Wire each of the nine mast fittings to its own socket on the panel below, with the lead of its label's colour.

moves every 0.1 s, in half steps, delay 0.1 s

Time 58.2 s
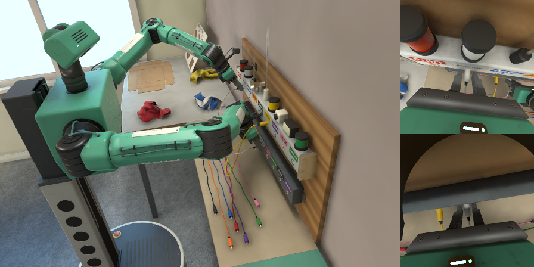C534 R548698519543590507516500401023e499620430 L535656577557582507513499401024e435594634

R500498498 L494494499
R494492497 L492490497
R483484496 L485486496
R466468490502506500500 L471476492500496500500
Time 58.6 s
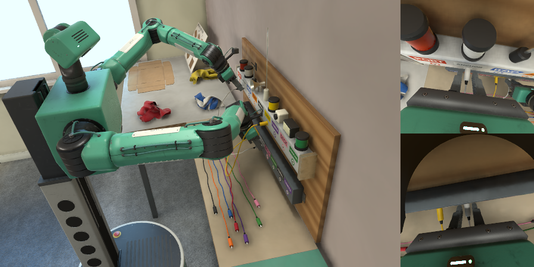C534 R547697519544590507516500401024e499619429 L534655577557582507513499401024e433594635

R450456487500516500500 L455470492500490500500
R435454481500526498500 L439486496500480500500e482484504
R422460474500532500500 L430510505500470500500
R419466467500536500500e495466495 L431530513500464502500
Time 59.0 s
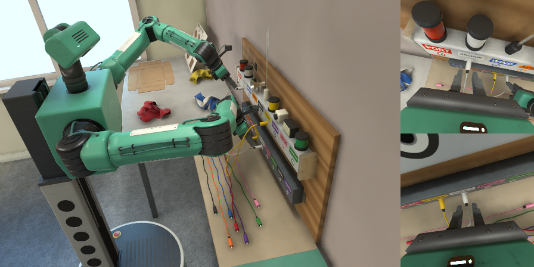C534 R535689516545589501502500400024e498612426 L523652576556582513524499403024e428591636

R418474459498536500500e495470497 L438540521500462502500
R420484448498536500500 L445548528500464500500
R425492438500538500500 L450552533500464500500
R432500429500538500500 L454554534500464500500
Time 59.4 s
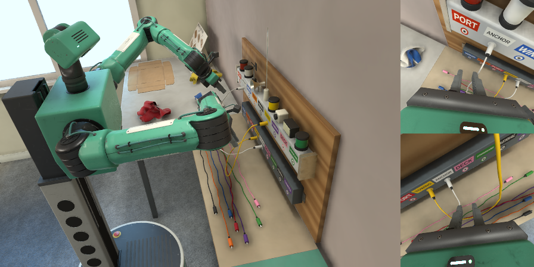C534 R518684506544589489475500403024e497607423 L510661582550582527549499413024e427594639

R443510421498536500500 L458556534500464500500e506522503
R456520413498536500500 L462558535500464502500e510520501
R468526410500538500500 L467560537500464502500e512524500
R482532410500538500500 L471562536500462500500e516526498
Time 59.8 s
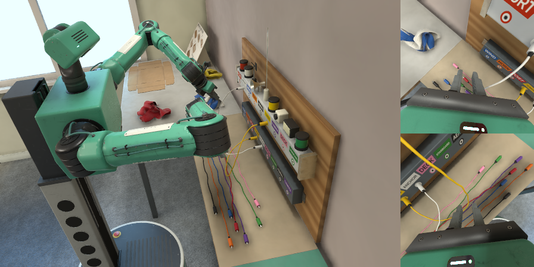C534 R507687490540589477450501414024e496609413 L502674590540582540571499430024e428599640

R494540412498536500500 L473564536500462500500
R505544417498536500500 L476566534502464500500
R514546421500536500500 L480566531502464500500e517558504
R525550428500536500500 L484568528500464500500
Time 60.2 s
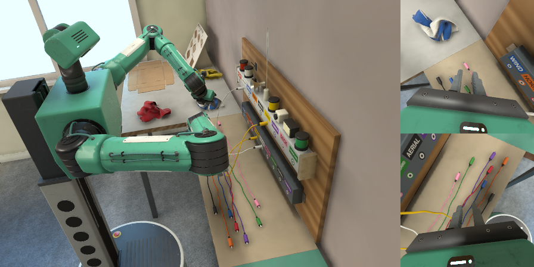C534 R507696471532589467428500431024e494615401 L497689598528582550588499452024e431608640

R534554435498536500500 L488570528500464500500
R546554449498536500500 L495570523500464500500
R558552464500536498500 L502570516500464500500
R567544485500534498500 L514564510500466500500e546536469
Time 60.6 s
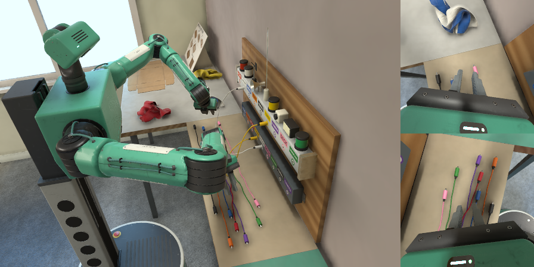C534 R516708459522588459412500453024e493623397 L495705604512582555598500478024e437618638

R573534500500530498500 L525556507500466500500e546532467
R570522509500520498500 L535536507500468500500e546528466
R560514510500508500500 L539516507500470500500e538520469
R542504508 L531502504500482498500
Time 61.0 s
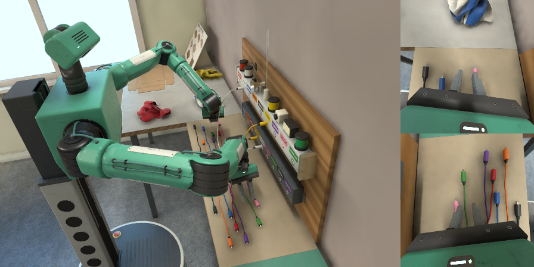C534 R531715458514588455404500471024e495627404 L502715606497582557600500504024e446624631

R523504503 L516502502500494500500
L508498501500498500500
R502498500
L500498498
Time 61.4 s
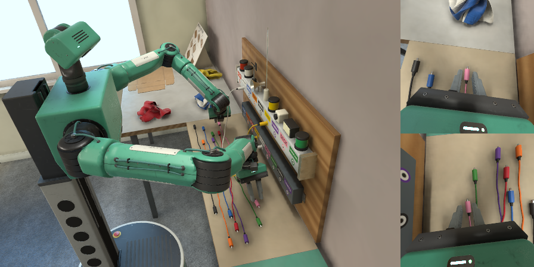C534 R536716459514588455404500471024e496628406 L505716606494582557599500510024e447625629

hold
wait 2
L498496500
hold
hold
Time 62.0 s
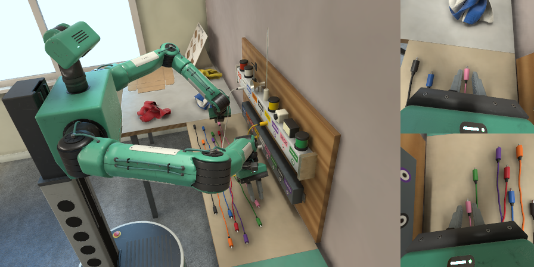C534 R536716459514588455404500471024e496628406 L506716606494582557599500510024e447625629

hold
R496504499500506500500 L498506500500492500500
R494510497502512498500 L498514500500486500500
R496516499 L498518500
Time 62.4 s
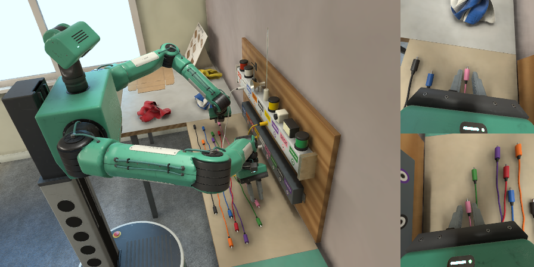C534 R536717459513588455403501475024e496629406 L505718607491582556599500515024e448626629

R497518496 L498516500
R498514498 L496512503
R498510498 L498508502
L498504500
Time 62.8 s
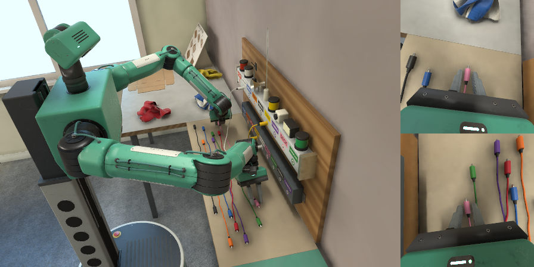C534 R536720459512588455403501476024e496631406 L505721607490582556599500516024e449628628

hold
hold
R498502498500500500476 L500498498500498500476
hold
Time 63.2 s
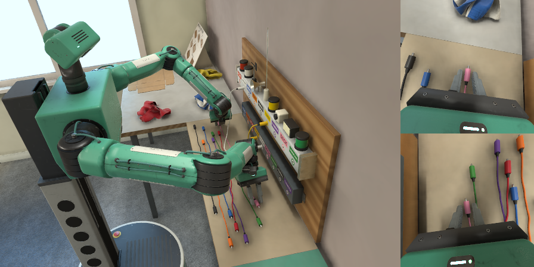C534 R535720459512588455403501475014e496631407 L505721607490582556599500517015e449628628

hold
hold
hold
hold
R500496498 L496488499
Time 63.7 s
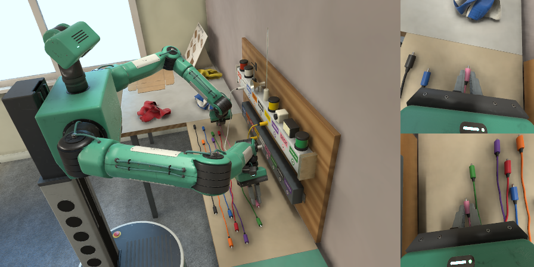C534 R535720459512588455403501475013e496631407 L505721607490582556599500517012e449628628

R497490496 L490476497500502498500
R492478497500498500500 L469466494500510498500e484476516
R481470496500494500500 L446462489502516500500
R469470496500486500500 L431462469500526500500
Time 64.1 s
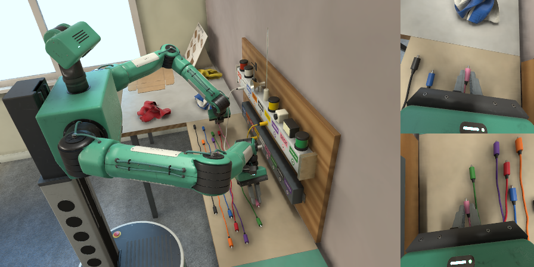C534 R535717459513588455403501474013e495629404 L501716606494582557599499512013e444624632

R463476495500478500500 L430464447500534502500
R467472496500472500500 L446466427500536502500e502482498
R474468500500472500500 L462468412500536502500e524480481
R486460502500472500500 L477472402500536500500e538486469
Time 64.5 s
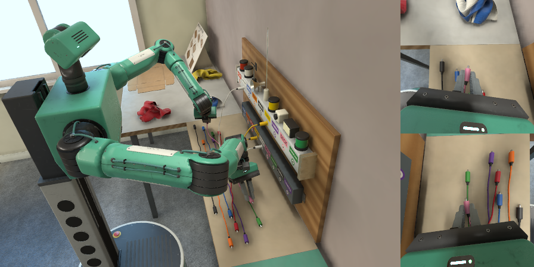C534 R528711458521588458409501458013e494623399 L488709594508582556599500487013e443619633

R493454505500472500500 L484476397500536500500e547492459
R499452504498474500500 L488478397500536500500e552494451
R503450504498474500500 L492478394500536500500e555492444
R505450505500472500500e492466487 L496480394500536500500e556496436
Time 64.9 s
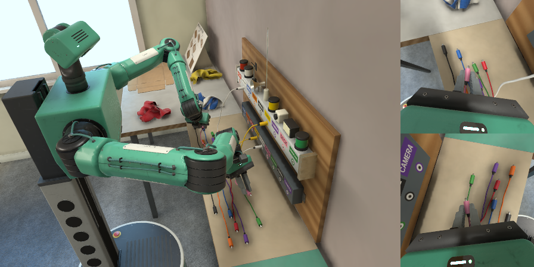C534 R527702459529588462420501440013e492617396 L485703572523582552592500460013e454617623

R506452503500472500500e490466485 L498484393500536500500e557496430
R510452501500472500500 L502484393500538500500e553496428
R514454500500472500500 L504486393500538500500e550496423
R516452500500474500500 L508488394500536500500e544498425
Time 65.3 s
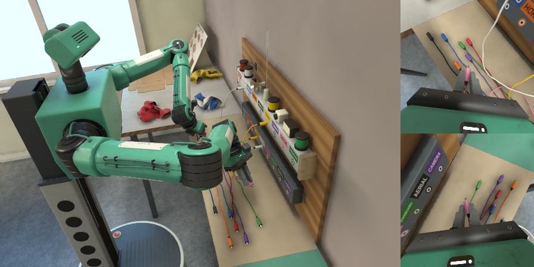C534 R529692460536588469435501424013e489609391 L485700548536582544577500436013e466616607

R516454500500474500500 L510490394500536500500e540496426
R516454500500472500500 L512490393498538500500e534492425
R518452500500472500500 L516490393498538498500e530492423
R518456498500472500500 L520494394500536500500e526498426
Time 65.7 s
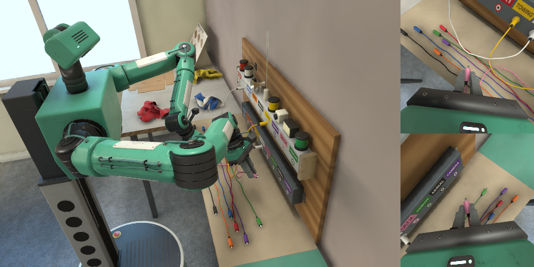C534 R533682460542588477452500412013e486604386 L488698525547582532557500418013e474615589

R520456495500472500500 L526496396500536500500e521502435
R520456495500472500500 L541498404498538500500e515498444
R520456495500472500500 L557500416498538498500
R520456495500474498500 L578502447498532498500
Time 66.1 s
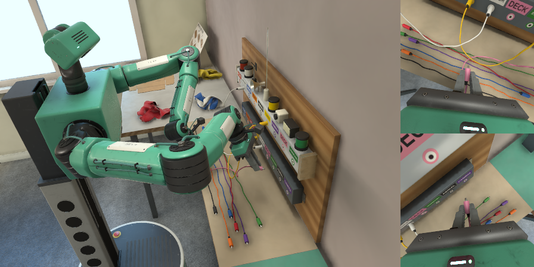C534 R538672458545588487471500404013e482601380 L495698503554582518532500405013e477614576

R520456495500474498500 L594504477500526500500e497498510
R518454498500472500500 L601502502500516500500e496500517
R514456496498472500500 L601498515e498502512
R512452498500472500500 L600496521e499506508
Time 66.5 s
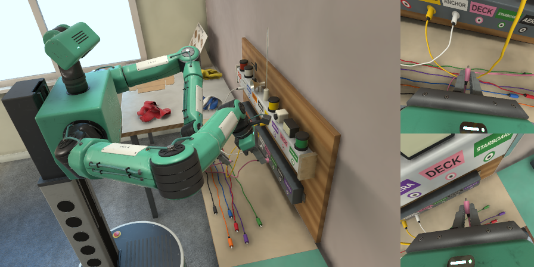C534 R542663457547588496492500400013e477599375 L516699498556582509516500401012e477614577

R510456501500472500500 L598498521e500508502
R515466504500476500500 L589498516e502514498
R519478507500480500500 L572498508e503514492
R517488508500486500500 L549498501e504512485
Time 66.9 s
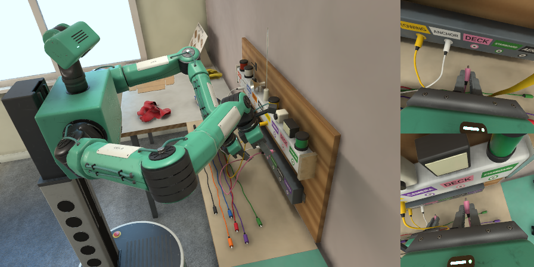C534 R546655457547588505511500401013e475598373 L536699500556582509516500401012e477616576

R509496505 L526498496e504506483
R503498504500498498500 L507498495
L500496500
hold
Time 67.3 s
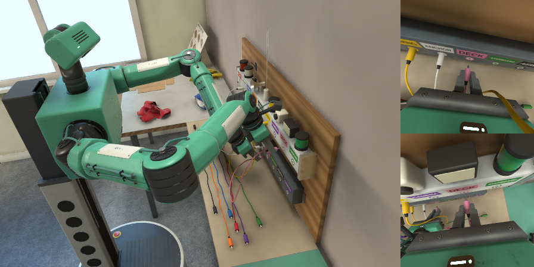C534 R548655458547588508516500401013e476598373 L542699499556582509516500401012e478617574

hold
hold
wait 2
R496496503 L497500505
hold
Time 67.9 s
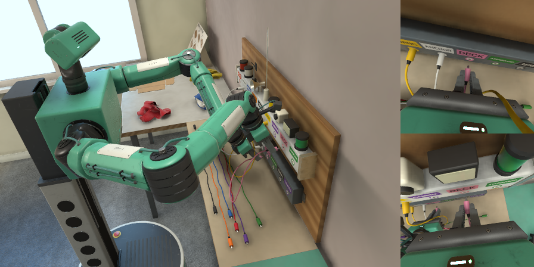C534 R548655458547588508516500401013e476598373 L542699500557582509516500401012e478617575

hold
hold
hold
R503498504 L508498499498502500500
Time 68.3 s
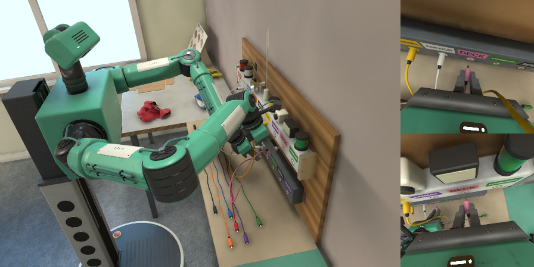C534 R548655458547588508516500401013e476598373 L542699500557582509516500401012e478617575

R509498505500500502500 L516498500498504502500
R513498506 L516498502
R511498505 L512498502
R508498503 L510498503
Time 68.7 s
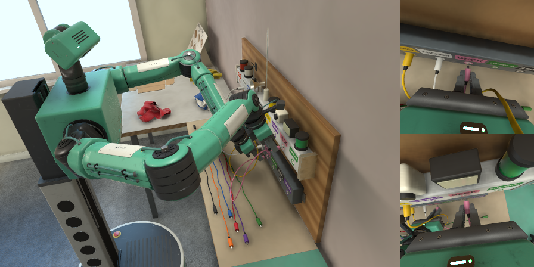C534 R551655459546588508516500401013e477598375 L545699500556583507515499401012e478618574

R508496503 L509496505
R513498504 L513496504
R519498506 L519498506
R523496507 L525496505
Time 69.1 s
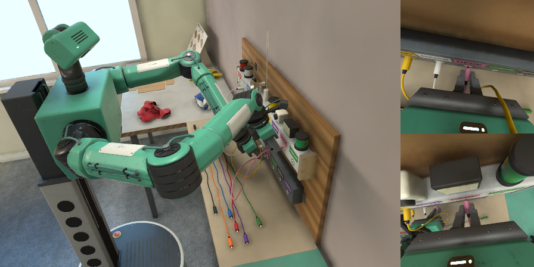C534 R553655459545589507516500401013e478599377 L547699500555583508515499401012e478619574

R525498507499500496500 L525496505
R523498507 L523496505
R525498507 L525496505
hold
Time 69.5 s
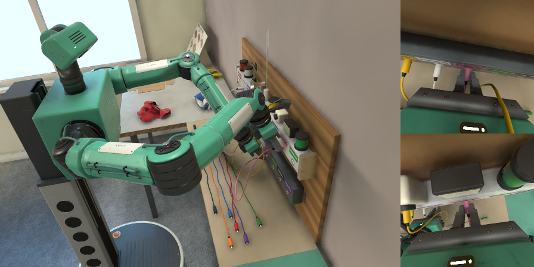C534 R554655459545589507516499401013e479599379 L548699500554584508515500401012e478620573

hold
hold
hold
hold
